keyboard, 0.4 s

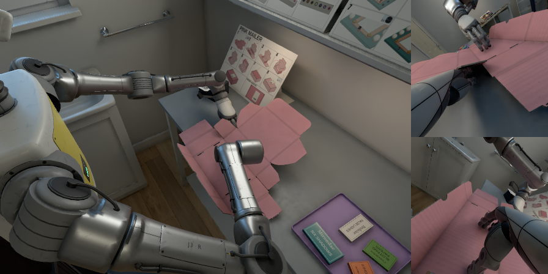R 36 807 621, 1 100 2, -42 -1 91, 91, tips 10 -2 134, 25 105 135, 10 105 135, -11 105 131. L 41 855 885, 4 100 -9, -45 10 89, 39, tips 30 -105 101, 28 -153 106, 4 -166 110, -19 -157 105. Base. Camera 1637, -5 71 70, 100 7 0

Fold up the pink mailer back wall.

R> d4 f13 w3 j1 middle -2 -1 1 L> a19 r31 s13 index 1 1 2 ring 1 1 2
